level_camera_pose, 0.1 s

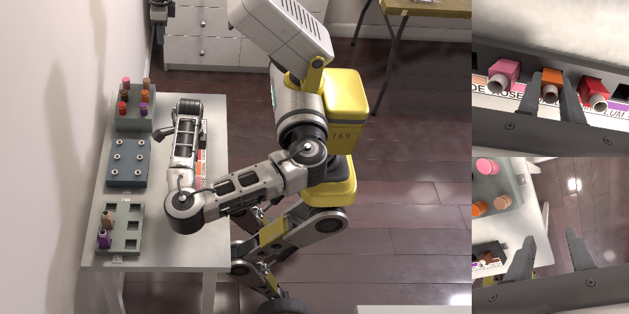R -160 949 1277, 0 100 0, -3 0 100, 40. L -49 1096 892, 0 100 0, -3 0 100, 23. Base. Camera 1153, 6 76 64, 100 -8 0
R460737569500600500497500600040 L488774473500600500497500600023 B500500500

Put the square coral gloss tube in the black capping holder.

L488774473500600500497500600040
